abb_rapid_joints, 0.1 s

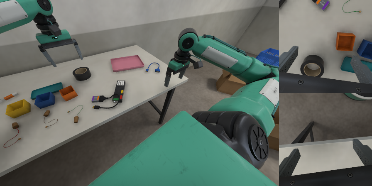R joints -52 83 73 132 101 -108 38, 343 -453 117, 0 0 -100, 0 100 0, 110. L joints 113 3 -100 55 114 -96 51, 687 -27 223, 0 0 -100, 0 100 0, 110. Torso joints 470. Camera 119 -50 461, 55 -40 -73, -59 -81 0
T_ROB_R: MoveAbsJ [-51.7,83.1,72.7,132.1,100.9,-108.2,37.7], vmax, fine, tool0;
T_ROB_R: g_MoveTo 110.0;
T_ROB_L: MoveAbsJ [113.2,2.8,-100.1,54.8,113.9,-96.3,51.3], vmax, fine, tool0;
T_ROB_L: g_MoveTo 110.0;
Set_torso [470.5];

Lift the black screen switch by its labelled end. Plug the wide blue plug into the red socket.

T_ROB_R: MoveAbsJ [-51.4,83.2,73.0,132.0,101.5,-108.7,37.8], vmax, fine, tool0;
T_ROB_L: MoveAbsJ [113.5,2.7,-99.9,54.4,114.0,-96.8,51.1], vmax, fine, tool0;
Set_torso [447.6];
